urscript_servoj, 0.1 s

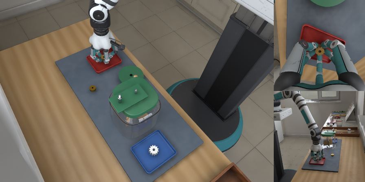R joints 33 69 77 0 34 0, 564 -331 40, 0 0 -100, 83 -55 0, 24, tips 0 -19 146, 20 -6 146, 13 17 145, -11 16 146, -18 -6 146. Torso joints 826. Base. Camera 874 262 766, -37 -42 -83, -80 60 6
servoj([0.5817, 1.1983, 1.3489, -0.0019, 0.5935, 0.0037])
rq_move(216)
set_thumb([0.000, -0.019, 0.146])
set_index([0.020, -0.006, 0.146])
set_middle([0.013, 0.017, 0.145])
set_ring([-0.011, 0.016, 0.146])
set_little([-0.018, -0.006, 0.146])
set_torso([0.826])
set_base([0.000, 0.000, 0.0000])

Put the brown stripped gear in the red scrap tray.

servoj([0.5826, 1.2133, 1.3420, -0.0018, 0.5833, 0.0026])
rq_move(240)
set_thumb([0.000, -0.005, 0.138])
set_index([0.000, 0.000, 0.134])
set_middle([0.001, 0.001, 0.135])
set_ring([0.001, 0.000, 0.135])
set_little([0.000, -0.001, 0.136])
set_base([0.000, 0.000, -0.0001])
